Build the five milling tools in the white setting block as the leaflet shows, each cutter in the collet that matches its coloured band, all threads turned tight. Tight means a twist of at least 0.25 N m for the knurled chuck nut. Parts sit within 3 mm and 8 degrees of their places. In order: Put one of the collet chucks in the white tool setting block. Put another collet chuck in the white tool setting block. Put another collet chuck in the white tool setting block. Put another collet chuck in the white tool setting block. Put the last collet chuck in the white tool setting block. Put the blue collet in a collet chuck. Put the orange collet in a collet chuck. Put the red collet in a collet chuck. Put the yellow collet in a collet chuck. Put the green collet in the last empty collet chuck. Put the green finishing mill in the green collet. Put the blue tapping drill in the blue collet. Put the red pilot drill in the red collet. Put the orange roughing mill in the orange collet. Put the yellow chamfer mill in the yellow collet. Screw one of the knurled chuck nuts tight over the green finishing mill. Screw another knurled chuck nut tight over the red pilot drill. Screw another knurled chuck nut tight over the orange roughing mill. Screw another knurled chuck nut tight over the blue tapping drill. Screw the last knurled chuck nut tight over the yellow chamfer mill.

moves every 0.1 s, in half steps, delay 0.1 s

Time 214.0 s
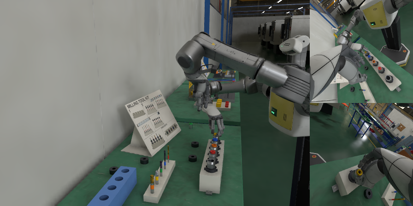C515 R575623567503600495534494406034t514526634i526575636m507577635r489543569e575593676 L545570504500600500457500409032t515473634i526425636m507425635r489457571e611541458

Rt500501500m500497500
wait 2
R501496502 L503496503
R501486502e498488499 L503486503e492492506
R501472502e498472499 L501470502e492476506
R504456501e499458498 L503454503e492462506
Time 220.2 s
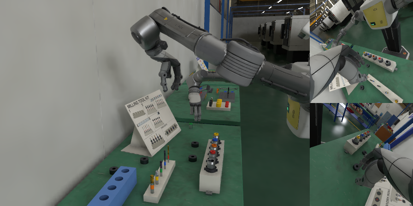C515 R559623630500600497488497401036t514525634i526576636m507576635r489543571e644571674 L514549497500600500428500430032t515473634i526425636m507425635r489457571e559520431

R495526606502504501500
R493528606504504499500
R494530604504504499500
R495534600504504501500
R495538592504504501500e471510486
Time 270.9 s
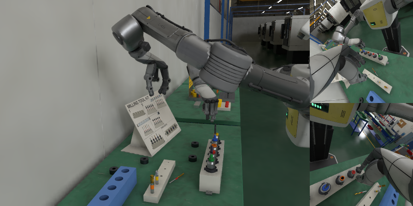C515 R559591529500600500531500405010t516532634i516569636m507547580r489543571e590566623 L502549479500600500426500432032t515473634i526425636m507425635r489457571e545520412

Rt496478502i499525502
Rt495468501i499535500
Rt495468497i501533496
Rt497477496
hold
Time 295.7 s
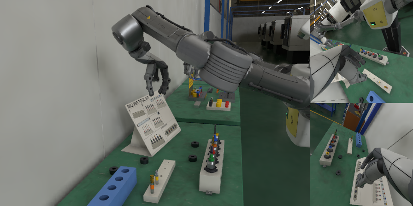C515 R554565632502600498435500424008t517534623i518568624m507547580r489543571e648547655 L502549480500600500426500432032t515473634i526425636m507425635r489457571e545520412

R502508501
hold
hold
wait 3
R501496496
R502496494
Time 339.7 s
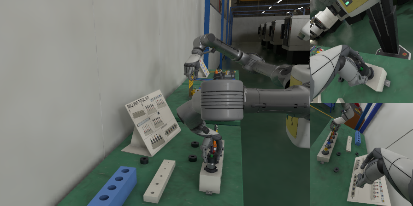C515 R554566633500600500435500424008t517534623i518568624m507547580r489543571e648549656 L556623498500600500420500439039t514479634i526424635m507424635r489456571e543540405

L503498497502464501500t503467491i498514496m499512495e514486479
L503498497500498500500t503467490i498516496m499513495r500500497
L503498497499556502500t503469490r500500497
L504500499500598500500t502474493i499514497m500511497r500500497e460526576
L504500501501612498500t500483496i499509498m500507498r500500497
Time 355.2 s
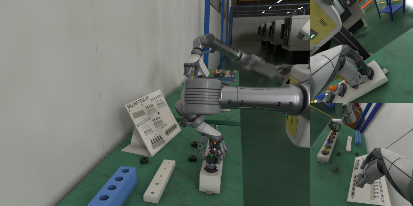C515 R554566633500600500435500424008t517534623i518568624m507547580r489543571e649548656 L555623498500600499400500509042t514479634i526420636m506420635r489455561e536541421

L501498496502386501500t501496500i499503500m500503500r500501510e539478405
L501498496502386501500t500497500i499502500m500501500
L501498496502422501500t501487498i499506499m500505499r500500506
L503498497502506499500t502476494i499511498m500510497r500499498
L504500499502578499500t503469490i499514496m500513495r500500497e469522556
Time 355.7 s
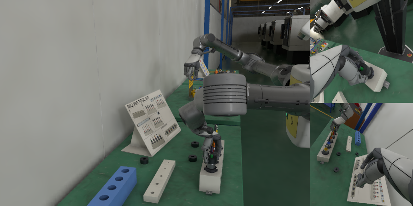C515 R554566633500600500435500424008t517534623i518568624m507547580r489543571e649549656 L555623497499600499426499432036t514475634i525423635m506423635r489456570e543537406

L504500501502608499500t502476493i499512497m500510497r500500497
L504498501500614500500t502476493i499513497m500510497r500500497e460520597
L504498499500616500500t502478494i499512497
L507498498499616502500t501481495i499510498m500508498r500499497e472512600
L505498497499614502500t501483496i499508498m500507498r500499497
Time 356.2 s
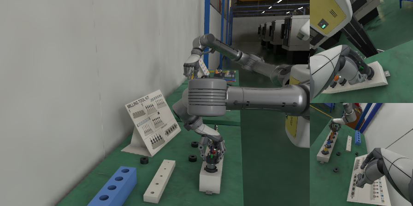C515 R554567633500600500435500424008t517534623i518568624m507547580r489543571e649548656 L555623498500600501403500522034t515474634i526424635m507425635r489456565e534542428

L503498497498614501500t501490498i499505499m500504499r500500499e485502589
L503498497498614501500t500498500i500501500m500501500r500501501
L502498499498580501500t500499500i500499500m500499500r500501502
L503498497499496502500t500500499e500502508
L501500496499424502500t500500499i500499500m500499500e504498462
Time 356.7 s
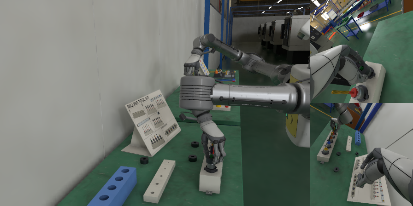C515 R554567633500600500435500424008t517534623i518568624m507547580r489543571e649548656 L556623498500600500451500587037t514475634i526422635m507424635r489456565e532543442

L499500496500394500500t500501500i500499500m500499500
L499498496500386500500t500502500i500497500m500497500e513500419
L501498496500386500500m500498500e519494412
L503498497502386501500i500499500
L503498497502386501500i500501500r500500501e533486405
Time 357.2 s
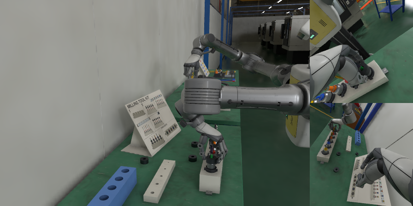C515 R554566633500600500435500424008t517534623i518568624m507547580r489543571e649548656 L555623498499600499400499509042t514478634i526419635m507421635r489456565e536542421

L501498496502386501500t500498500i500502500m500502500r500501507
L499498496502386501500t500500501i500504500m500504500e544472410
L501498496502420499500i500504500r500500505
L503498497502506499500t500494500i499502500r500499501
L502500499502578501500t502481496i499507499m500507498r500500497e469524556
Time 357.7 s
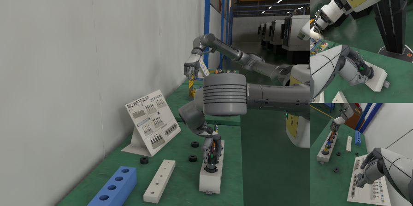C515 R554566633500600500435500424008t517534623i518568624m507547580r489543571e649549656 L555623497500600499426499432039t514479635i526424635m507424635r489457572e543537406

L502500501502608499500t503471491i498511497m500512495r500500497
L502498501501614498500t502474492i499512497r500500497e460520599
L504498501500616500500t502477494m499512496r500500497
L506498500499614502500t501480495i499511498m499511497r500500497
L504496499499614502500t501482496i499510498m499510497r500500497e479508596
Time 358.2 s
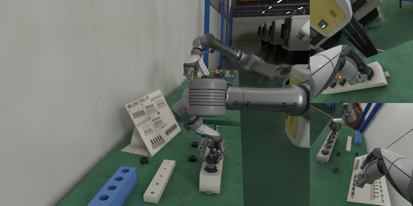C515 R553567633500600500435500424008t517534623i518568624m507547580r489543571e649548656 L555623497500600501403500522034t514474634i526424635m507425635r489456567e534543428

L504498501498614501500t501489498i499506499m500506499r500500499
L504498501498616501500t500497500i500501500m500501500r500500501e490500580
L502498501498582499500t500499500i500499500m500499500r500500502
L502498499500496500500t500500499i500499500
L503498497499422502500t500500499i500500499m500499499e504502462
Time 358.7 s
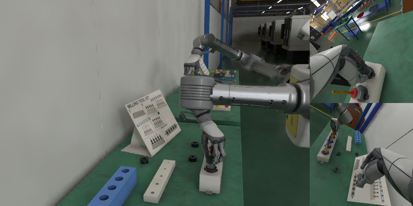C515 R554567633500600500435500424008t517534623i518568624m507547580r489543571e649548656 L556623498501600500451500587037t514476634i526422635m506424635r489456567e532543442

L500500494499392502500t500501500i500500499m500498500
L499500496500388500500t500502500i500498500m500497500e513494425
L501498496502386501500t500502500i500497500
L502496499502386501500i500499500
L503496497502386499500e531490405
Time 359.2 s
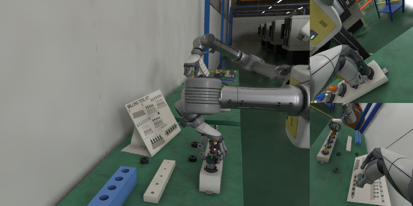C515 R554567633500600500435500424008t517534623i518568624m507547580r489543571e648549656 L555623498499600500400499509042t514478634i526420635m506421635r489456567e536542421

L501498496502386499500t500497500i500502500m500502500r500500504
L499500496502386501500t501495500i500503500m500504500e543470412
L501500496502420501500t500500501i500503500
L503496497502506499500t500501500i500500501m500499500
L504498499502578499500t501489498i499503500m500504499r500500499e469524556
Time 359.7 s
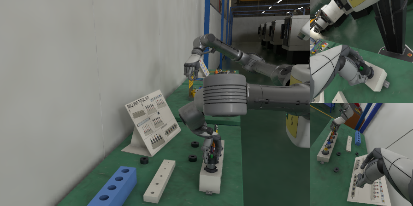C515 R554566633500600500435500424008t517534623i518568624m507547580r489543571e649549656 L555623497499600499426499432039t514478634i526423635m506423635r489456571e543537406

L501500502501608498500t502476494i498509498m500510497r500500497
L501498502500614500500t503466490i498515496m500516495e459522601
L504498501500616500500t503471491i499513497m500514495r500500497
L504498499500616500500t502474493m500513496r500500497e471512602
L504498499499614502500t502478494i499510498m500512497r500500497
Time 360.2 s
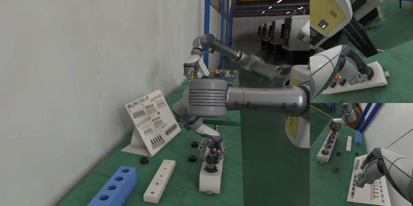C515 R553567633500600500435500424008t517534623i518568624m507547580r489543571e649548656 L555623498500600501403500522033t515474634i526424635m507424635r489456568e534542428

L504498499499614502500t501486497i499506499m500507498r500500499e486500587
L504498499498614501500t500497500i500501500m500501500r500500501
L504498499498580501500t500500499i500499500m500499500r500500502
L504498499498496501500
L503498497500424500500t500500499i499499500m500499500e504500462
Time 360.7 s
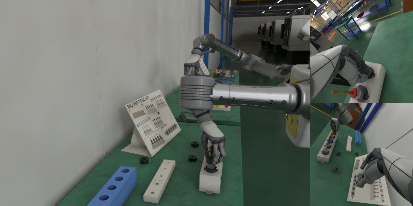C515 R554567633500600500435500424008t517534623i518568624m507547580r489543571e649548656 L556623498500600500451500587037t514476634i527423635m507423635r489456567e532543442

L501498496500392500500t500501500
L499498496500388500500t500502501i499498500m500497500e513498419
L501500496500386500500t500501500
L501498496502386501500e526490408
L501498496502388501500r500500501
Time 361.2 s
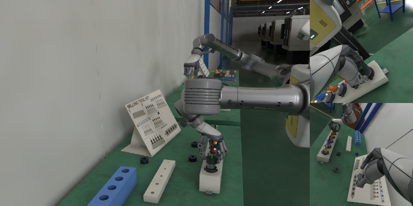C515 R554566633500600500435500424008t517534623i518568624m507547580r489543571e649549656 L555623498500600499400500509042t514478634i525421635m507421635r489456567e536542421

L501498496502388501500i500503500m500503500r500500504e539478405
L501500496502388501500t500498500i500501500m500501500
L503498497504404501500t501488498i500506499m500506498r500500501
L505496497504446499500t502475494i499511497m500511496r500500497
Lt503466489i498516496m499516494
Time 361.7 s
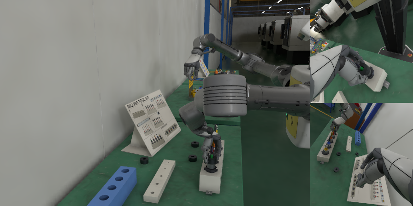C515 R554566633500600500435500424008t517534623i518568624m507547580r489543571e648549656 L555623498500600499433499425036t514476633i526423635m507424634r489456570e545536402

Lt503469490m499513495r500500497
Lt503470491m499513496r500500497
L505498497499514502500t502473492i499513497m500511497r500500497
L505498497499554502500t502475493i499512497m500510497r500499497e475512541
L504498499500584500500t501479495i499509498m500508498r500499497
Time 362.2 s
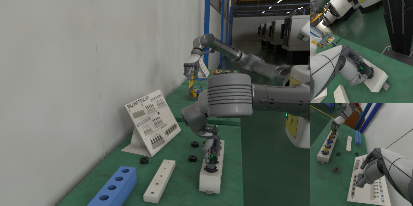C515 R554566633500600500435500424008t517534623i518568624m507547580r489543571e648549656 L555623497499600499430499429033t515474634i525424635m506425634r489456565e544537405

L504500501501574498500t500484496i499507498m500506498r500499497
L502500499501552498500t500487497i500506499m500505498r500499497
L503498497499480502500t500487497e505496489
L503498497499462502500t500487497m500504499r500499498
Lt500487497i499506499r500499499
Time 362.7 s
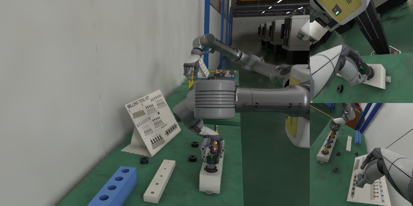C515 R553567633500600500435500424008t517534623i518568624m507547580r489543571e649548656 L555623498499600500412499453034t514475634i526424635m506425634r489455561e541539409

Lt500487497
Lt500487498
Lt500493499i499503499m500503499
L503498497500496500500t500499500i500501500m500501500
L501498496500492500500t501489498i499504499m500504499r500503510
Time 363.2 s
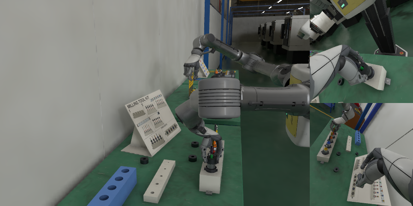C515 R554567633500600500435500424008t517534623i518568624m507547580r489543571e649548656 L555623498500600500413500451035t514476634i526424635m506425635r489454560e541539409

L501498496500486500500t502475494i499511498m500510497r500502508
L501500496500484500500t504463488i498517496m500516494r500501503
L501500496500492500500t504464488m500516494r500500497
L503500497500502500500t504465487i498518495m499517494r500500497
L503502497500512500500t504465488r500499497
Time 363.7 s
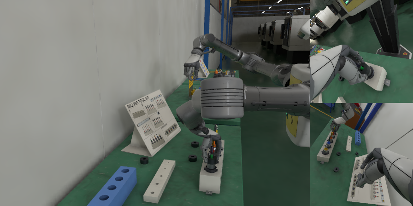C515 R554566633500600500435500424008t517534623i518568624m507547580r489543571e649548656 L555623498500600500417500444033t515474634i526424635m507425635r489456565e542539407

L503502497500520500500t504465488r500499497
L503502497500528500500t504465487e487508528
L503502497500534500500t504465487r500499498
L503502497500536500500t504465487
L503502497500530500500t503465487
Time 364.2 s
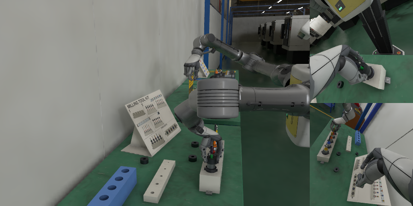C515 R554567633500600500435500424008t517534623i518568624m507547580r489543571e649548656 L555623498500600500407500464033t515473634i526424635m506426635r489455561e539541413

L503502497500516500500t503465487r500499499
Lt503465487
Lt503465487
Lt503465487
Lt503465487
Lt503465487
L501498496t503465487
Lt503465487
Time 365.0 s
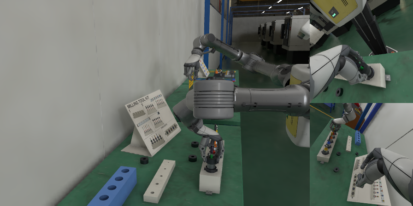C515 R554566633500600500435500424008t517534623i518568624m507547580r489543571e649548656 L555623498500600500404500473033t515474634i525424635m506425635r489453560e539541414

Lt503465488
Lt503466488i497519495
Lt502477493i498512497m500511496
L502500499t500494499i500503499m500503499
Lt500501500i501500500m500499500
Li501499500
Li500499500m500499500
Lt500500499i500499500m500499500
Lt500503500i500496500m500496500
Lt499506500i500494500m500494500r500502504
Lt499505500i499496500m501496500r500501506
L501498496t500502500i499499500m501499500r500501506
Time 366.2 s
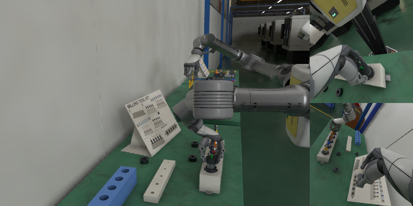C515 R554566633500600500435500424008t517534623i518568624m507547580r489543571e649548656 L555623498500600500404500473045t514480634i526418635m506419635r489455562e539541414

Li499502500r500501506
Lt500499500i500502500r500501505
Lt500499500r500501504
hold
hold
